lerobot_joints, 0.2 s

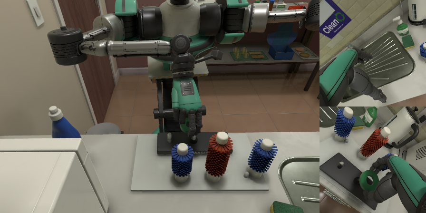R joints 105 35 -90 118 -118 85 -100, 473 -20 108, -2 -1 -100, 100 7 -2, 53, tips 15 13 124, 24 81 126, 6 81 126, -10 41 61, -22 40 55. L joints 110 67 -61 94 81 -96 25, 519 355 321, 0 0 -100, -100 0 0, 96, tips 15 12 123, 21 -106 124, 4 -106 125, -13 -107 122, -28 -104 102. Torso joints 227. Camera 909 -119 546, -76 2 -64, 6 100 -4
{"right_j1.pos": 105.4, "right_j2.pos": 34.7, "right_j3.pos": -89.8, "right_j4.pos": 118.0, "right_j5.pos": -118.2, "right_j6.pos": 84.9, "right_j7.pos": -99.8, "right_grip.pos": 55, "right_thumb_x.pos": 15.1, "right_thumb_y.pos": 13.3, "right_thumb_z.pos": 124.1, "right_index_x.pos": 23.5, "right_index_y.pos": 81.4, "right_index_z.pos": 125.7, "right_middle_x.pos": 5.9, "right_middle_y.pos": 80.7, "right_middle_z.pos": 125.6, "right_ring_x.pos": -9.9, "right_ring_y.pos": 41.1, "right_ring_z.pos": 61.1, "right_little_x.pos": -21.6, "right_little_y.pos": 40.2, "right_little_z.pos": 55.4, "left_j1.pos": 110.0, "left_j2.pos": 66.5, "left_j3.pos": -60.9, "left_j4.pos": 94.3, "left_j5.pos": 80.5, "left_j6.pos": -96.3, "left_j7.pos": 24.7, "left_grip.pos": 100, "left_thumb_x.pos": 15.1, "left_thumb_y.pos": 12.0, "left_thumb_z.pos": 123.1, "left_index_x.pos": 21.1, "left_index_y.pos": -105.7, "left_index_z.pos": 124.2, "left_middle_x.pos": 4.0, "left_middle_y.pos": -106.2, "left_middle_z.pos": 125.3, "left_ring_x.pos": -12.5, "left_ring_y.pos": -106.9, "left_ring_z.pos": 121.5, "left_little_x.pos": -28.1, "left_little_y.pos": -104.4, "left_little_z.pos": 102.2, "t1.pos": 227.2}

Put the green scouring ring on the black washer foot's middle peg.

{"right_j1.pos": 103.7, "right_j2.pos": 32.7, "right_j3.pos": -91.4, "right_j4.pos": 117.2, "right_j5.pos": -120.8, "right_j6.pos": 84.0, "right_j7.pos": -97.9, "right_grip.pos": 40, "right_thumb_x.pos": 15.2, "right_thumb_y.pos": 17.3, "right_thumb_z.pos": 123.7, "right_index_x.pos": 23.4, "right_index_y.pos": 79.5, "right_index_z.pos": 125.6, "right_middle_x.pos": 5.9, "right_middle_y.pos": 78.5, "right_middle_z.pos": 125.4, "right_ring_x.pos": -10.0, "right_ring_y.pos": 40.8, "right_ring_z.pos": 61.6, "right_little_x.pos": -21.2, "right_little_y.pos": 39.6, "right_little_z.pos": 55.9, "left_j1.pos": 110.0, "left_j2.pos": 66.5, "left_j3.pos": -60.9, "left_j4.pos": 94.3, "left_j5.pos": 80.5, "left_j6.pos": -96.3, "left_j7.pos": 24.8, "left_grip.pos": 100, "left_thumb_x.pos": 15.1, "left_thumb_y.pos": 12.0, "left_thumb_z.pos": 123.1, "left_index_x.pos": 21.1, "left_index_y.pos": -105.7, "left_index_z.pos": 124.2, "left_middle_x.pos": 4.0, "left_middle_y.pos": -106.2, "left_middle_z.pos": 125.3, "left_ring_x.pos": -12.5, "left_ring_y.pos": -106.9, "left_ring_z.pos": 121.5, "left_little_x.pos": -28.1, "left_little_y.pos": -104.4, "left_little_z.pos": 102.2, "t1.pos": 227.2}
